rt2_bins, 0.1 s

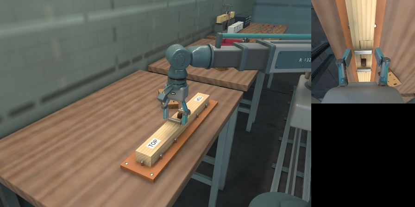R 509 402 73, 0 0 -100, 100 0 0, 63. Camera 182 1088 522, 46 -76 -46, -86 -51 0

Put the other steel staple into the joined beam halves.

0 128 128 141 128 128 128 0
